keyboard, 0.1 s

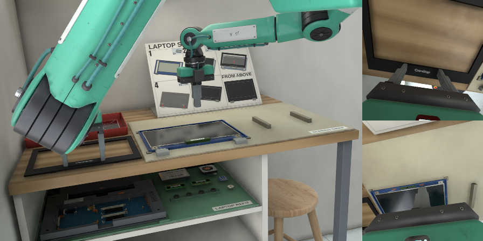R 35 264 1172, 0 100 -1, 97 0 25, 0. L -270 323 880, 0 100 0, 96 0 27, 81. Base. Camera 342, -2 26 96, 100 7 0

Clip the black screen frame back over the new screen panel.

L> r4 x10
